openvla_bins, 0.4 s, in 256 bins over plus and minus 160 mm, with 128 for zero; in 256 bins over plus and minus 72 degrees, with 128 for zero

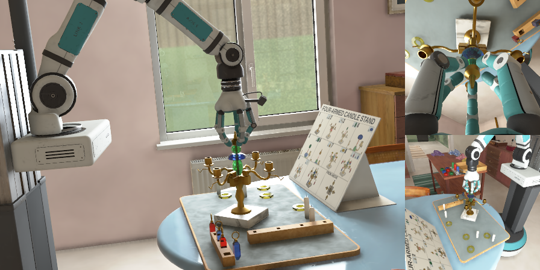R 97 15 1504, 8 98 17, -99 9 -5, 33, tips 0 -25 146, 23 -8 147, 14 19 147, -15 20 146, -23 -7 146. Base. Camera 543, -9 -98 -17

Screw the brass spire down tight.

128 128 128 128 129 128 40 128 131 128 124 130 128 126 125 128 130 126 128 131 128 128 128 128 128
